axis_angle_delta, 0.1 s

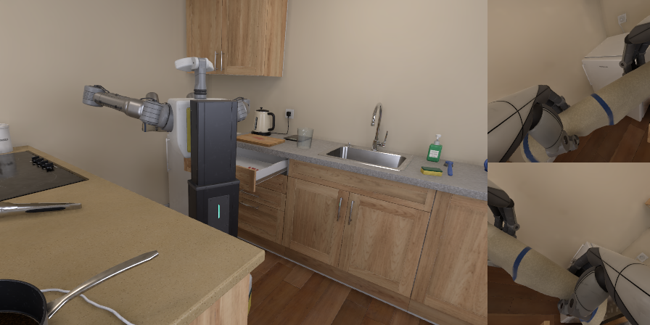R 625 -90 1054, 7 13 -99, 100 0 7, 31, tips 14 23 134, 25 72 136, 6 70 136, -11 71 132. L 627 86 1052, 6 -13 -99, -100 1 -6, 30, tips 15 -27 134, 25 -73 135, 7 -72 135, -11 -73 132. Base. Camera -1337 577 1400, 82 -50 -28, -51 -86 4

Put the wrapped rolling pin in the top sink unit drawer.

right position: 0.0 0.0 0.1; rotation: 0.01 -0.02 1.00 0.1; gripper: 1.6; thumb: 0.1 0.6 0.0; index: 0.0 -0.4 -0.1; middle: 0.0 -0.1 -0.1; ring: 0.0 -0.1 0.0
left position: 0.0 0.0 0.1; rotation: 0.52 -0.08 -0.85 0.2; gripper: 1.5; thumb: 0.2 -2.3 -0.6; index: -0.1 1.4 -0.4; middle: 0.0 0.7 -0.3; ring: 0.0 0.4 -0.1
base: 0.2 0.2 -1.3
